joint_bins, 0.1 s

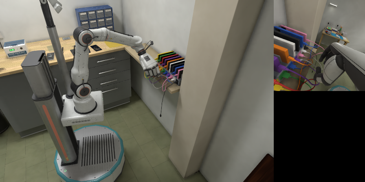R joints -26 8 107 -72 79 107, 619 83 955, 32 0 -95, 22 -97 8, 12, tips 24 43 155, 25 91 157, 9 62 105, -14 57 94, -31 56 84. Torso joints 392. Base. Camera 271 -1059 1728, 13 78 -61, 98 -18 -1

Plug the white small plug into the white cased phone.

128 130 128 128 126 131 23 128 128 128 128 128 128 128 128 128 128 128 128 128 128 128 128 128 128 128
